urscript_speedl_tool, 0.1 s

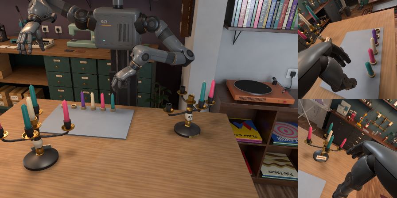R -534 303 1109, 11 98 -16, -18 -14 -97, 96, tips 17 -13 122, 29 106 123, 6 107 125, -18 107 121. L -138 521 1186, -11 98 16, 82 0 57, 43, tips 17 -17 123, 26 -76 125, 6 -76 124, -13 -40 67. Camera 1557, 2 44 90, 100 -3 0

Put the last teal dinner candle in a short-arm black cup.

speedl(in_tool([0.001, 0.000, 0.000, 0.00, 0.00, 0.00]), a=5) # right
rq_move(0) # right
set_thumb([0.000, 0.000, 0.000]) # right
set_index([0.000, 0.000, 0.000]) # right
set_middle([0.000, 0.000, 0.000]) # right
set_ring([0.000, 0.000, 0.000]) # right
speedl(in_tool([0.040, -0.057, 0.071, 0.00, 0.00, 0.00]), a=5) # left
rq_move(141) # left
set_thumb([0.000, 0.000, 0.000]) # left
set_index([0.000, 0.000, 0.000]) # left
set_middle([0.000, 0.000, 0.000]) # left
set_ring([0.000, 0.000, 0.000]) # left
